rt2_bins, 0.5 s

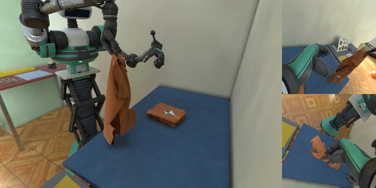R 549 -59 486, 58 6 -82, -81 -7 -58, 0, tips 16 41 124, 22 53 127, 4 45 125, -12 47 122, -27 49 109. L 550 185 414, 0 -90 -44, -100 0 -1, 62, tips 15 -9 124, 21 -85 125, 4 -85 125, -12 -86 122, -27 -88 109. Base. Camera 1094 -450 585, -64 65 -41, 71 70 1

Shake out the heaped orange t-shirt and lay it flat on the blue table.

0 128 128 128 128 128 128 255 128 128 128 128 128 128 128 128 128 128 128 128 128 128 128 128 128 128 128 128 128 91 128 128 128 128 128 128 128 128 128 128 128 128 128 128 128 128 128 128
